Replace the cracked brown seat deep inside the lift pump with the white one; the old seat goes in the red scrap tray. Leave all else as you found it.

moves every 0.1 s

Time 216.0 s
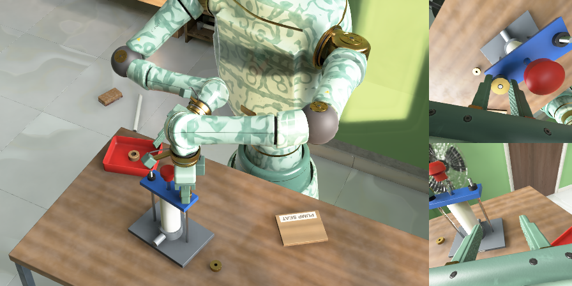C544 R471805557442530425421503562064e440791634 L486797510499600500497500600029e559740514

L501500501499555499500
L501500501499554499500
L501500501499555500500
L501500501499555500500
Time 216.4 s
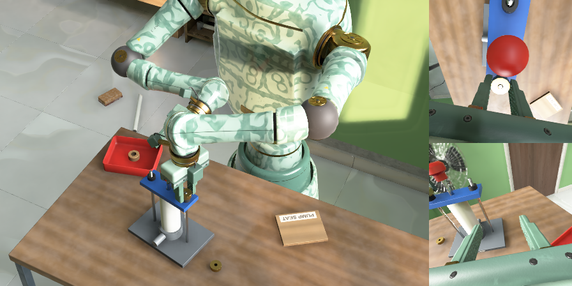C544 R471805557442530425421503562064e440791634 L486797510499600500578500563029e558737515

L501500501499555500500
L501500501499555500500
L501500501499555500500e500499500
L501500501499546500500
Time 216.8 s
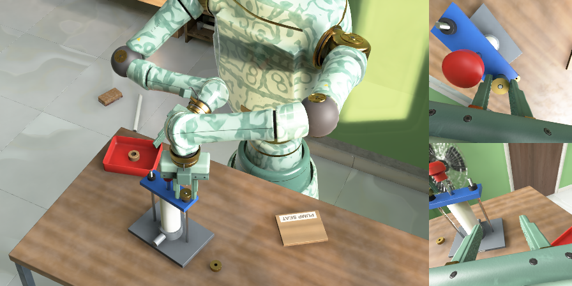C544 R471805557442530425421503562064e440791634 L486797510499600500599501487029e558735515

L501500501500525500500
L501500501500508500500
hold
hold
L501500501500500500510
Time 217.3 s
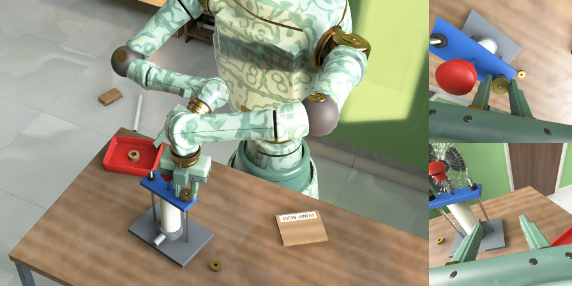C544 R471805557442530425421503562064e440791634 L486797510499600500596501473029e558735515

L501500501500500500506
hold
L500499500500499500500
L500499500500491500500
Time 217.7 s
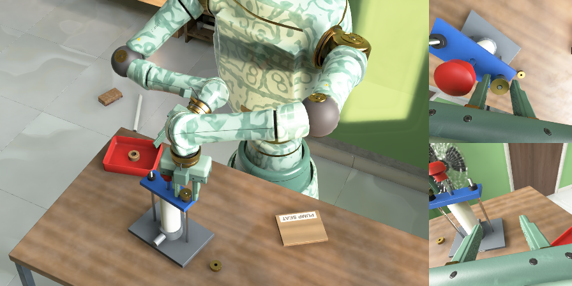C544 R471805557442530425421503562064e440791634 L486797510499600500596501473035e558735515

L500499500500470500500
L500499500500453500500
L500499500500447500500
L500499501500446500500
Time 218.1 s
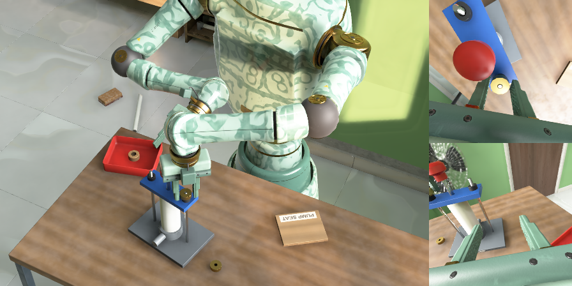C544 R471805557442530425421503562064e440791634 L486797510500600500595500532035e558736515

L500500501501446500500
L501500500501447501500
L501499500500446501500
L501500500500446500500
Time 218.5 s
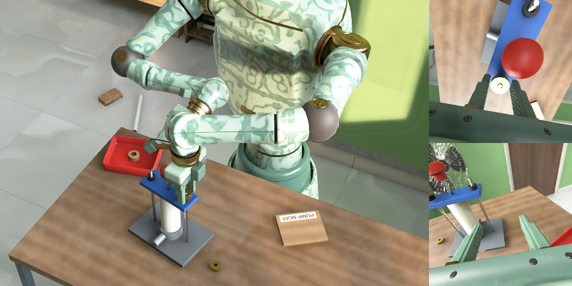C544 R471805557442530425421503562064e440791634 L486797510499600500542500591035e559739515

L500500501500446500500
L500499501500446500500
L500499500500446500500e500510499
L501500500501446500500
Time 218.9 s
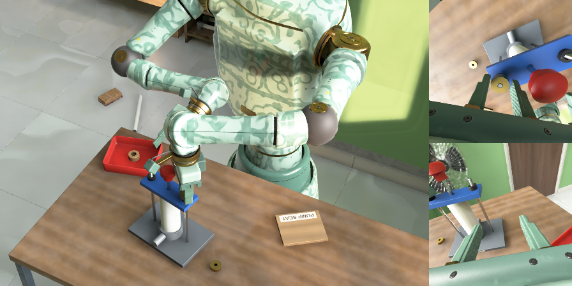C544 R471805557442530425421503562064e440791634 L486797510500600500462500592035e558742514

L500500500501447501500
L500499500500447500500
L501499501500446500500
L500500501500446500500
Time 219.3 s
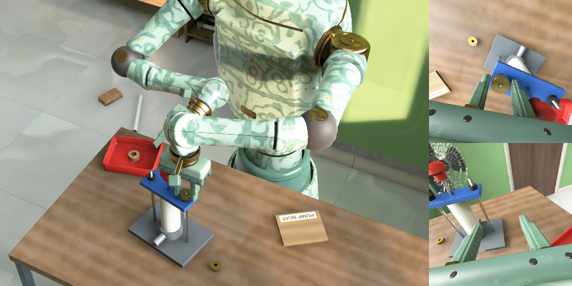C544 R471805557442530425421503562064e440791634 L486797510500600500411500546035e559745514

L500500500500447500500
L500500501500455500500
L501499501500475500500
hold
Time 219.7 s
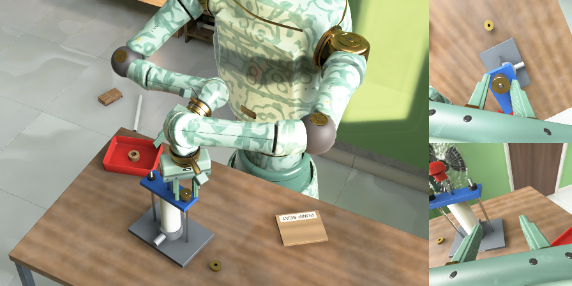C544 R471805557442530425421503562064e440791634 L486797510500600500403500475035e558748514

hold
L500500500500500500500
hold
hold
L500499501500500500488
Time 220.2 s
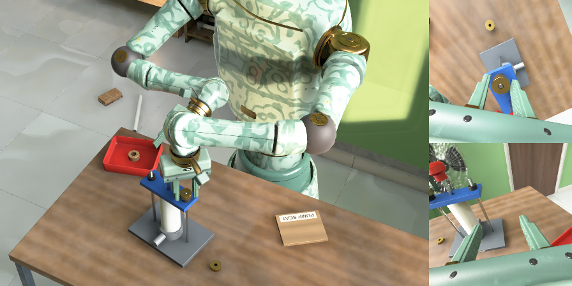C544 R471805557442530425421503562064e440791634 L486797510500600500403500475035e558748514

hold
hold
hold
L501499501500508500492
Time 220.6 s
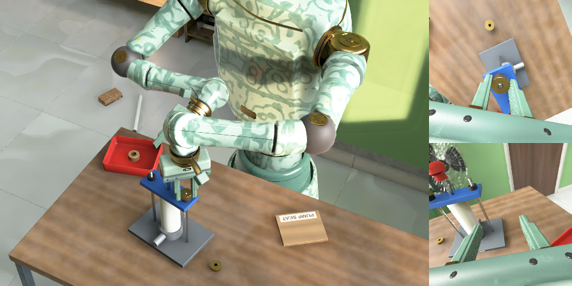C544 R471805557442530425421503562064e440791634 L486797510500600500403500476028e558748514

L501500501500528500500
L501500501500545500500
L501500500500551500500
L501500500499552500500
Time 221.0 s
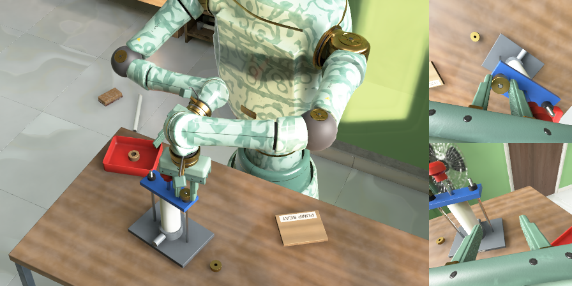C544 R471805557442530425421503562064e440791634 L486797510500600500405500531028e558745514

L501500500499552500500
L501500500499552500500
L501500500499551500500
L501500500499551500500
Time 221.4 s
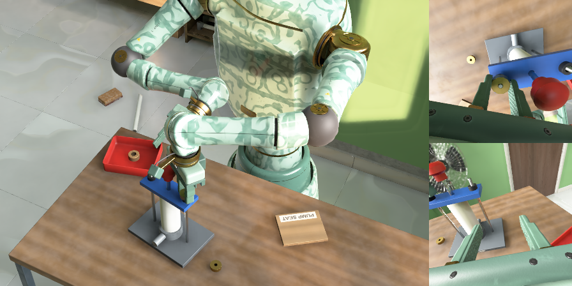C544 R471805557442530425421503562064e440791634 L486797510499600500463499593028e559742514

L501500500499552499500
L501500500499549499500
L501500500499543500500
L501500500499534500500
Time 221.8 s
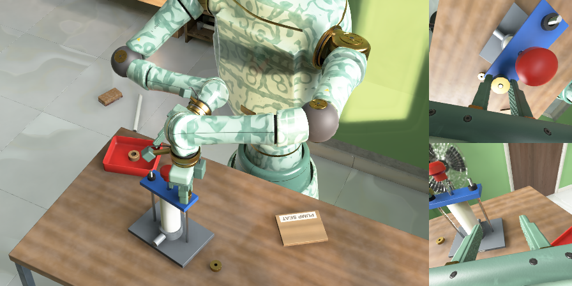C544 R471805557442530425421503562064e440791634 L486797510499600501530500595028e559739514

L501500500499525500500
L501500500499519500500
L501500500499517500500
L501500500499517500500e499501500
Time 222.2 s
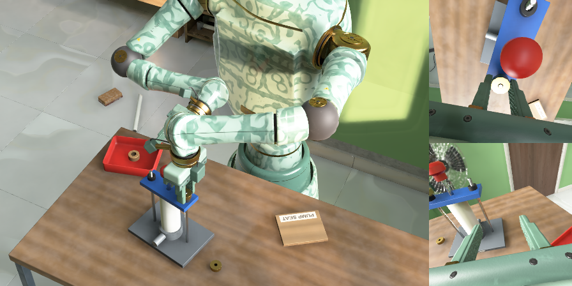C544 R471805557442530425421503562064e440791634 L486797510500600501557500582028e558738515

L501500500499517500500
L501500500499517500500
L501500500499517500500
L501500500499516500500
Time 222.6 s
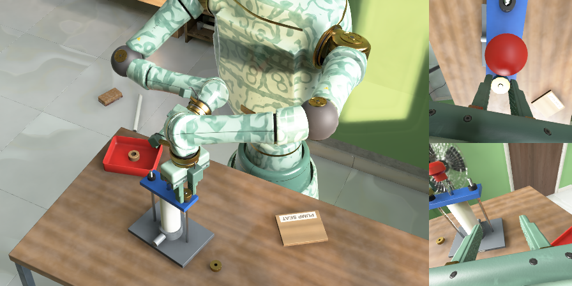C544 R471805557442530425421503562064e440790634 L486797510500600501575500566028e558738515

L501499500500495500500
hold
hold
hold
hold
